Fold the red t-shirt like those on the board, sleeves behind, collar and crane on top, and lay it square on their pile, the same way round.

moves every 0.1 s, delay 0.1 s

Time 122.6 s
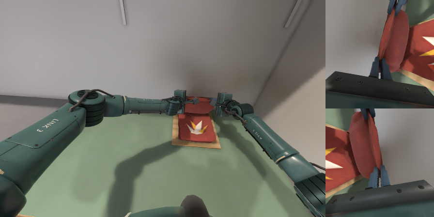C539 R562605399476538589504408540007e590586275 L529605402541538583497592460006e446558320 E511539

R499515484498500501500 L498514484498500500500
R499520478 L498519478498500501500e493506499
R498520477498500500500 L497520477498500501500
R498521477498500500500 L497521477498500500500
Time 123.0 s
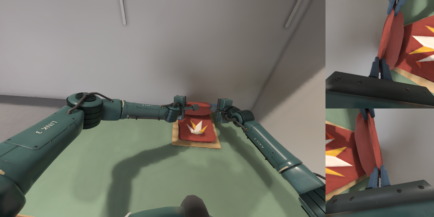C539 R561613391475540588504409542007e592592269 L529612394540540582496591458006e443561320 E511539

R498520477498500500500 L497520478498500500500
R498519478498500500500 L497519478498500500500
R499518479498500500500 L498518479498500500500
R499518479498500500500 L498518480498499500500
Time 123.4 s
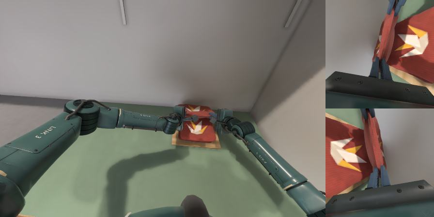C539 R560621381475543587505411545007e594597260 L528621384541543581496589455006e440566318 E511539

R499518480498500500500 L498517481498499500500e498507497
R499517481498501500500 L498516482498500501500
R499515483498501500500 L498516482498500501500
R498514484498500500500 L497514483498500500500
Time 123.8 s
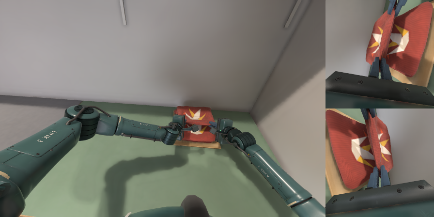C539 R560629373476545586505412548007e595601253 L527629376540545580495588452006e439570317 E511539

R498512485498500500500 L498512485498500500500
R499510486498500500500 L498510487498500500500
R500509487498500500500 L499508488498500500500
R500507490498500500500 L498507490498500500500
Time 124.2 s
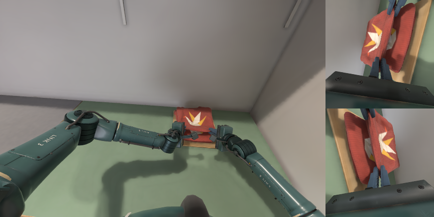C539 R559633367475547585505413550007e595603248 L526633370540547578495586450006e438572316 E511539

R499506492497500500500 L499506492498500501500
R499503495 L499503495498500501500
L500501498
hold
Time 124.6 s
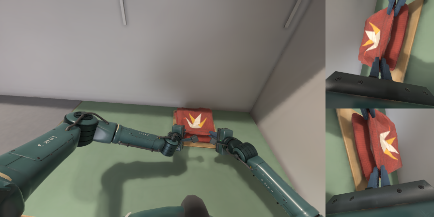C539 R559635365475549583505415552007e596604247 L526635368540550577495585448006e437573315 E511539

hold
R500500497 L499500497
R500501494 L499501494
R500502493 L499501493
R500501493 L499501493
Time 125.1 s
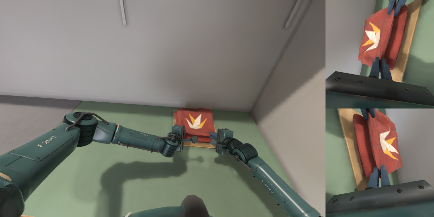C539 R559635363475550583505415552007e596604245 L526635366540550577494585448006e437574315 E511539

R500501493 L499501493e499499501
R500501493 L499501493e500499501
R500501493 L499501493
R500501494 L499501494
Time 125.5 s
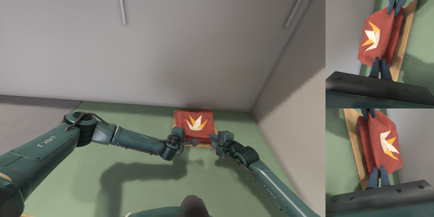C539 R558635360475549583505415552007e596605242 L526635363540550577495585448006e437573315 E511539

R500501496 L499501496
hold
hold
hold
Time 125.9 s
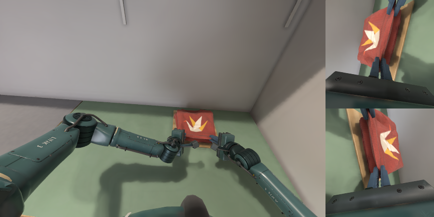C539 R558636359475549583505415552007e596605241 L526636362540550577494585448006e436574315 E511539

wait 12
R500500500500500500517 L499500500500499500518
L499499500
R500499500
hold
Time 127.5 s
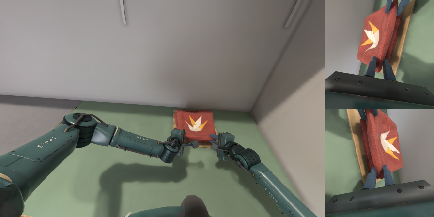C539 R558636359475549583505415552024e596605241 L525635362539550577495585448024e436574315 E511539

hold
R500499497 L500499498
R501499494 L498499495
R502500490 L495499491
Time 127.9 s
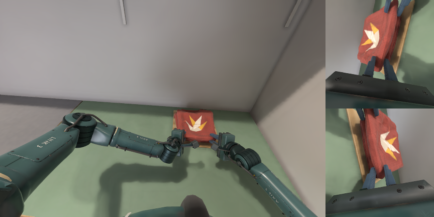C539 R559635357475549583505415552024e597605240 L525635361539550577495585448024e436574315 E511539

R502499486 L493500487
R502499484 L492500485
R502499484 L492499485
R502498487498501499500 L492496489499500500500
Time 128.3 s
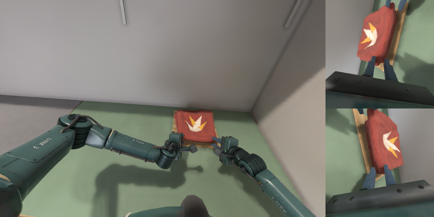C539 R560635351475549583505415552024e599605234 L522635355539550577495585448024e432575314 E511539

R502496491496502498500 L494493492498500500500
R503494495495503498500 L493488496498500500500e491487504
R504493495494504498500 L491485497497500500500
R504490496493504497500 L489481499496500500500
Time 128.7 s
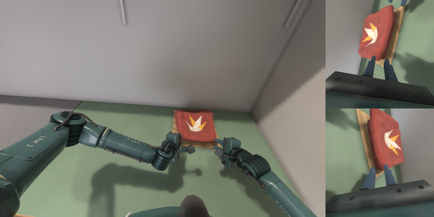C539 R561633348481556580505419558024e599605233 L518630352540552576495583445024e428570315 E511539

R505489497493505497500 L487478502496500500500
R506488499493505497500 L486476506496500500500
R506489500492505496500 L486476509496500501500
R505490501492505496500 L487477511497500501500
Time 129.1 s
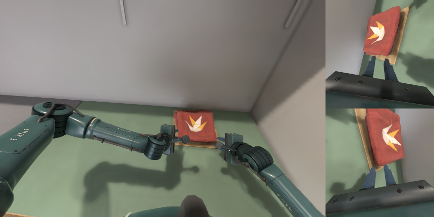C539 R563628347489566575505425566024e599604237 L512620354539557572495580440024e420562316 E511539

R505491502493505497500 L489480513497500500500
R505493503493504497500 L492484514496500500500
R504496504493504497500 L494488514497500500500
R503498503494504498500 L496493512497500501500
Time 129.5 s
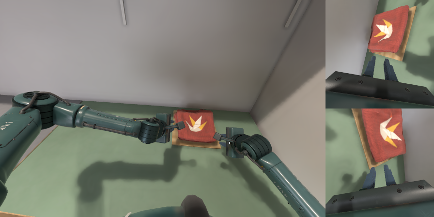C539 R566625348498574568507433574024e598603244 L508613360539561569495577436024e415555316 E511539

R501499502496503498500 L498497510e501491502
L500499506499500500500e503494502
R501500501499500499500
R501500500499500500500
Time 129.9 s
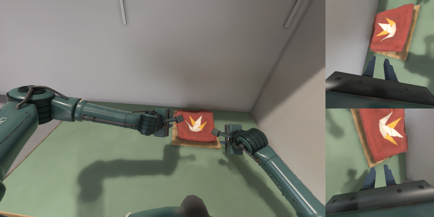C539 R566624349501576565507436576024e597603247 L508612363539562568494575434024e416552316 E511539

R500500500
R500500500500500500518 L500500500500500500517
R498499503498500501500 L504502500497500500500
R496498506495499503500 L509504501494500501500
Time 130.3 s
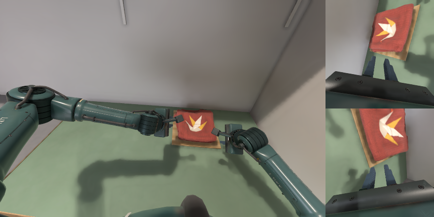C539 R566624349500577563508437577035e597602248 L509612363539563567494574433024e416552317 E511539

R495497508493499504500 L513505501491500501500
R495496509493499504500 L514507500489500501500
R494497509492499505500 L514508500488500502500
R494498509490498506500 L514508500488501502500
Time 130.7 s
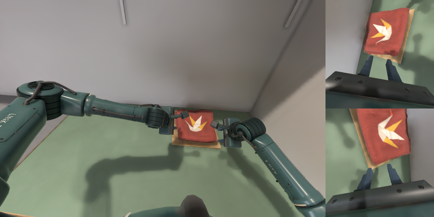C539 R563623353494584554510446584042e594600256 L515615363538574556493563422041e423550319 E511539

R495499508489498506500 L514509499487500502500
R494500508490498506500 L514510499486500501500
R494502507490498506500 L513510499486500501500
R494503505489498506500 L511511499486500502500
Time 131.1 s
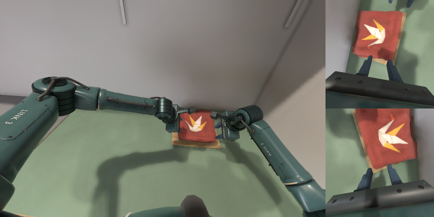C539 R561623356485590540511462592042e591595265 L521619363536584540492545411041e432548321 E511539

R495503504489499506500 L509511498485500502500
R496504503489499506500e488492516 L508511497485500502500
R497506502490498506500 L506511497486500501500
R497507501490498506500 L505511498487500501500
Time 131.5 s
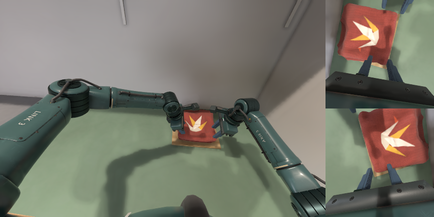C539 R559625358476594524511478597042e587592272 L524624362534592520491525404041e439552321 E511539

R497507500491498505500 L503510498488500501500
R498507500492499505500 L502509497490501501500
R499507500494499503500 L501508498493501501500
R500506500497499502500 L501506500496500501500
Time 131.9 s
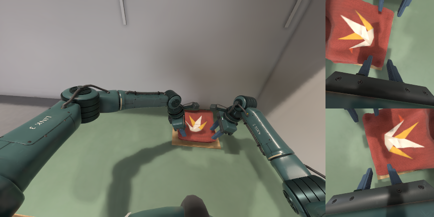C539 R558628358469594511510491599042e584588277 L525628361533594506490509401041e444556321 E511539

L501504500
hold
L499500500
R500501500
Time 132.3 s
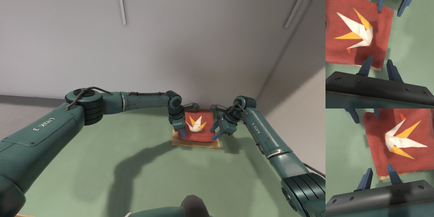C539 R558629358468594511509492599042e584588277 L526629361533594504490508401041e445557321 E511539

L500500500
R500504500 L500503500
R499508500 L501507500
R499510500 L501509500
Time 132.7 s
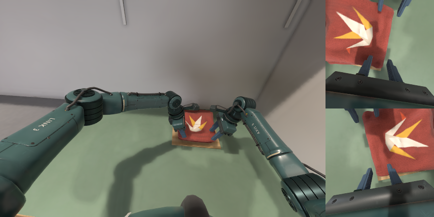C539 R558631358468594511509492599042e584589277 L526630361533594504490508401041e445558321 E511539

R499509500 L501509500
R499509500 L501509500
R499509500 L501509500
R500506500 L501506500
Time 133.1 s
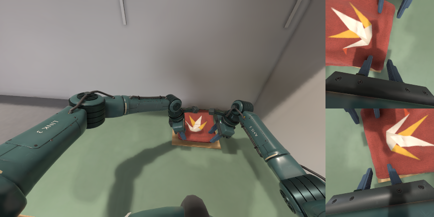C539 R557635358468594511509492599042e583589277 L526634361533594504490508401041e447560320 E511539

L500502500
hold
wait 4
R501500500
L501500500
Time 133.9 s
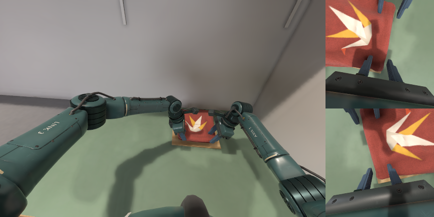C539 R558635358468594511509492599042e583590277 L526635361533594505490508401041e447560320 E511539

hold
hold
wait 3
R500502500 L500502500
R500504500 L500504500
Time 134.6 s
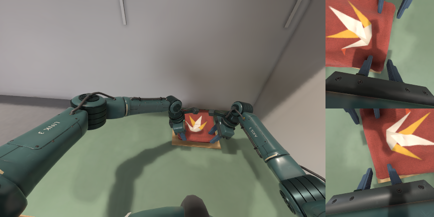C539 R558636358468594511510492599042e583590277 L526635361533594505490508401041e447560320 E511539

R500506499 L500505500
R500505499 L500505500
R500503500 Le501499500
L500501500
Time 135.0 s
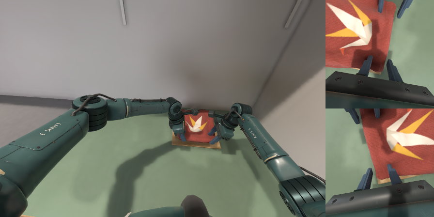C539 R558637358468594511509492599042e583590276 L526637361533594504490508401041e448561320 E511539

hold
hold
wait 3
R500502500 L500502500
R500504500 L500504500
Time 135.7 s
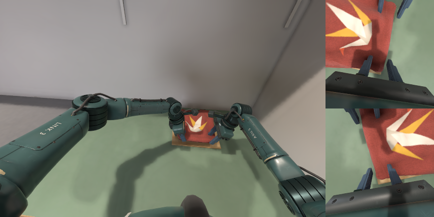C539 R558638358468594511510492599042e583590277 L526637361533594505490508401041e448561320 E511539

hold
hold
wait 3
R500503500 L500502500
R500504500 L500504500
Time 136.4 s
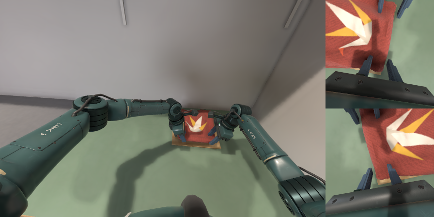C539 R558638358468594511510492599042e582590276 L526638361533594505490508401041e448562319 E511539

R500503499
hold
hold
hold
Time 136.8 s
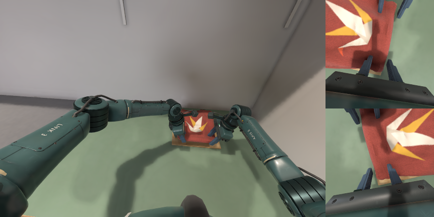C539 R558639358468594511510492599042e583590276 L526639361533594505490508401041e448562319 E511539

hold
L500502500
L500504500
hold
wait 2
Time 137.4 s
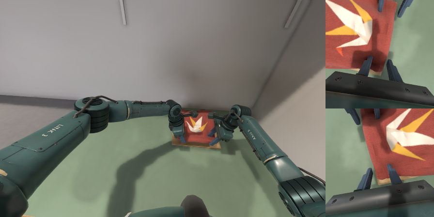C539 R558639358468594511510492599042e582590276 L526640361533594505490508401041e448563319 E511539

L500503500
L501504500
L501503500
hold
hold
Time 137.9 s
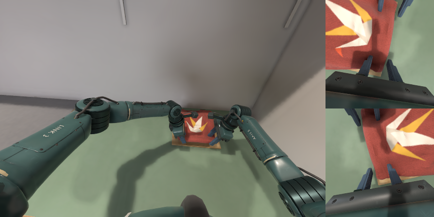C539 R558639358468594511510492599042e582590276 L526641361533594505490508401041e449563319 E511539

hold
hold
R500503500
R500505500
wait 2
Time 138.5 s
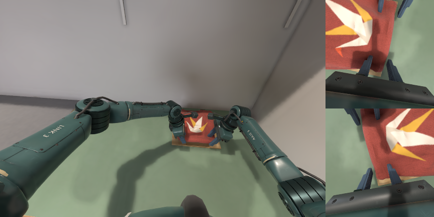C539 R558640358468594511510492599042e582591276 L526641361533594505490508401041e449563319 E511539

hold
R500501501500500500486 L500500502500500500487
R501501503 L500500503
R501500503 L500500503
R500500503 L500500502
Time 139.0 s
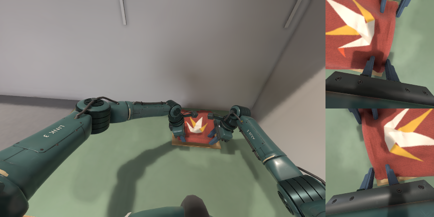C539 R558640358468594511509492599029e582590277 L526641362533594505490508401029e450563319 E511539

L501500501
hold
hold
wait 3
R500500501500500500490 L500500502499500500490
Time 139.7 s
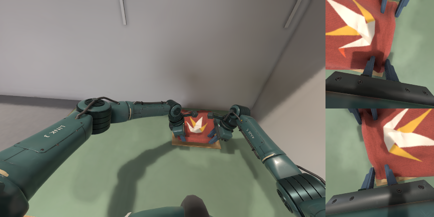C539 R558640359468594511509492599028e582589277 L526641362533594505490508401029e450564319 E511539

R501500502500500500490 L500500503499500500490
R501500503499500500492 L500500503500500500490
R500500503 L501500502500500500497
hold
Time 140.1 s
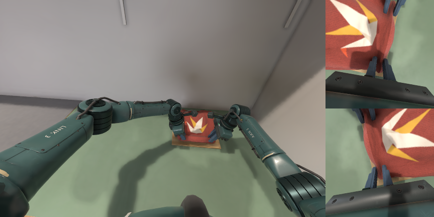C539 R558640360468594510510492599015e581588279 L526641363533594504490508401016e451564319 E511539

L500501501
hold
hold
R500501500500500500492 L500500500500500500492
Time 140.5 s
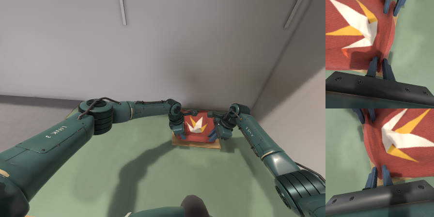C539 R558640360468594510510492599015e581588279 L526641363533594504490507401016e451564319 E511539

R500501500500500500492 L500500500500500500492
R500500501500500500493 L500500501
L500500501
hold
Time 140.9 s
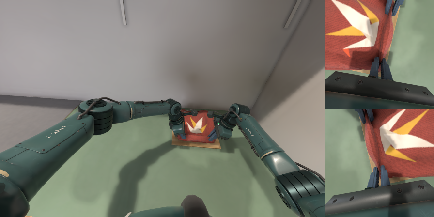C539 R558640360468594510510492599008e581588279 L526641363533594504490507401008e451564319 E511539

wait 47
L500500501
hold
hold
hold
hold
R501496501503500499500 L500496501503500500500
R501492502505500499500 L500491501505500499500
R501489503506500499500e504507492 L500487502507500499500
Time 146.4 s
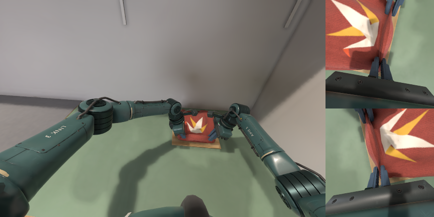C539 R558639360469594513509489599007e582589277 L526639364533594507490510401008e449562319 E511539

R501486504508500499500 L500485503508500499500e490485505
R501482505509500499500 L500482504508500499500
R501481506509500499500 L500480505509500499500
R500479507509500499500 L500479507509500499500
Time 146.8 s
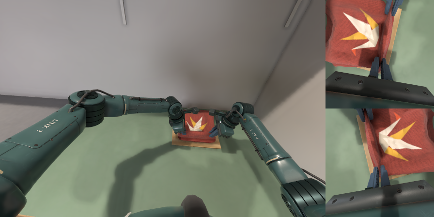C539 R558632362470592524509478597007e585591274 L526632365534592518490522403008e444556321 E511539

R501478508509500499500 L500478508509500499500
R501477509510500499500 L501477509510500499500
R501477510510500499500 L501477509510500499495
R501478510509500499500 L501478509508499499500e495485501
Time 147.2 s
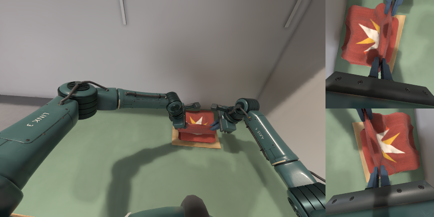C539 R559622366471588537509464593007e588591272 L527622369536588531491537407008e441550322 E511539

R501479510508500499500 L501478510508500499500e497484501
R501481509507500499500e499498502 L501481509507500499500
R501484508506500499500e498499502 L500485507506500499500
R500492505 L500491505
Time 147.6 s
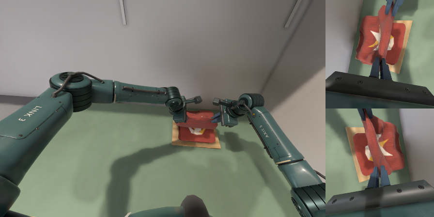C539 R559613370472584547508453588007e588591273 L527613373537584541492547412005e440545322 E511539

R500497502
hold
hold
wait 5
R501495502502500500500 L500495502503500500500
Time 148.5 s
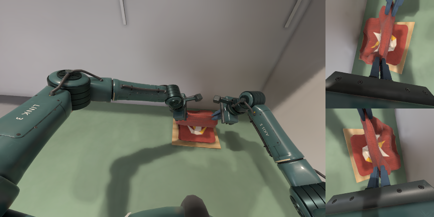C539 R559612371473583549508452587007e588590273 L527612374537583542492548413005e440544322 E511539

R501489504504500500500 L500489504505500500500
R501485506506500499500 L500486506505500500500
R501484507506501499500 L501484507506499499500
R501484508507501499500 L501483508507499499500
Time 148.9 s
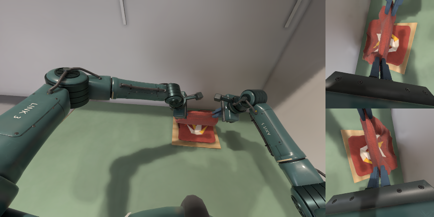C539 R559607373473580554508446584007e588590273 L527607376537580548492554416005e439542322 E511539

R501483509507500499500 L501483508507500499500
R501481510508500499500 L501482510508500499500
R502480510508500499500 L501481511509500500500
R502481511508500499500 L501480511509500500500
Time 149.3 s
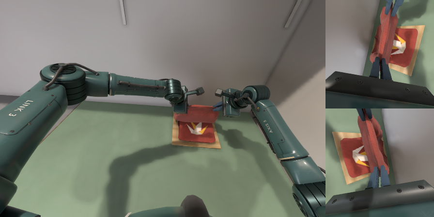C539 R560599376475574563508437577007e589588274 L528599380538573557493563423005e439539322 E511539

R502480512509500499500 L502480512509500499500e502491500
R502480514510500499500 L501480514509499499500
R502480514510500499500e496499504 L502481514510500499500
R502481515510501499500 L502480515510500499500
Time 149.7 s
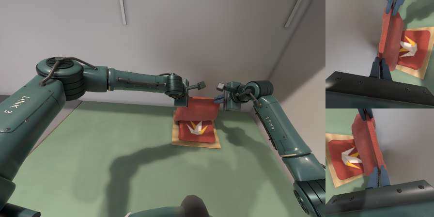C539 R561590382475565572507427568007e589587276 L528591385538565566494573432005e439536322 E511539

R501482516510501499500 L501481516510499499500
R502482517510500499500 L502482517510499499500
R502483517510500499500 L502483517511500499500
R502484517510501499500 L502484518511500499500
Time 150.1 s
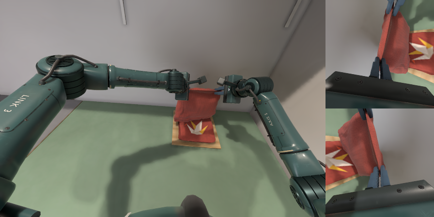C539 R561582389477554581506418556007e587585278 L529582392538554575495582444005e440536322 E511539

R502485518510500498500 L501485518510500499500
R502486519510500498500 L502486518510500499500
R502488519510500499500 L502488519510500499500
R502490519510501499500 L502489520510499499500
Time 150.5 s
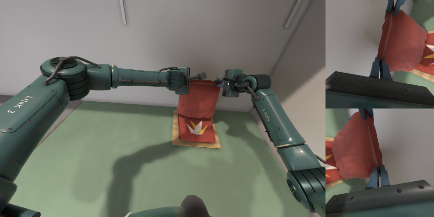C539 R562576397478541588505410543007e585583280 L530576400539541582496590457005e443538322 E511539

R503490519510501499500 L502490520510499499500e509506500
R502492518510500499500 L502492519510500499500e509506500
R502494518509500499500 L502493518510500499500
R502495518509500499500 L502495518509500499500
